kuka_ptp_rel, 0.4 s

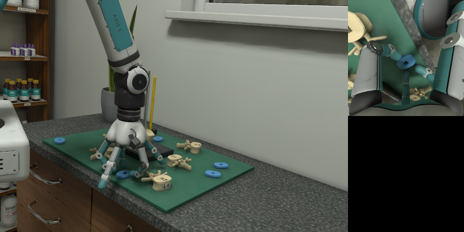R joints -7 18 136 0 27 -106, 418 48 22, 0 0 -100, -39 92 0, 44, tips 0 -30 133, 112 -36 130, 17 24 132, -18 24 133, -113 -36 129. Torso joints 728. Base. Camera 87 -687 391, 52 82 -24, 85 -51 10

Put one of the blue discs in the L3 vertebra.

PTP_REL {A1 -0.06, A2 1.81, A3 -0.12, A4 0.20, A5 -1.84, A6 0.07}
GRIP(43.7)
